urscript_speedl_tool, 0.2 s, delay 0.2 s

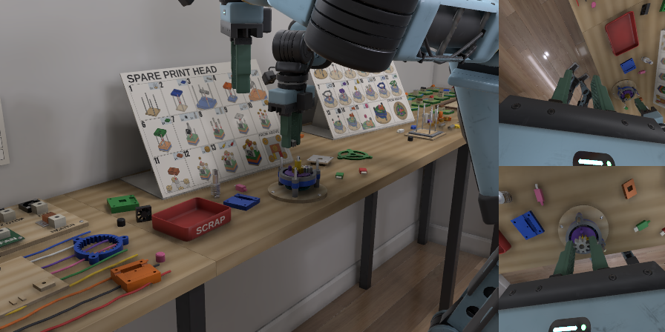R 93 310 1164, 0 100 1, 65 -1 76, 25. L -14 129 833, 0 100 1, -18 -1 98, 33. Base. Camera 429, 0 30 95, 100 0 0

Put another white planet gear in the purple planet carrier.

speedl(in_tool([-0.004, 0.003, 0.026, 0.00, 0.00, 0.00]), a=5) # right
rq_move(255) # right
speedl(in_tool([0.000, 0.000, 0.000, 0.00, 0.00, 0.00]), a=5) # left
rq_move(178) # left
set_base([0.000, 0.000, 0.00])
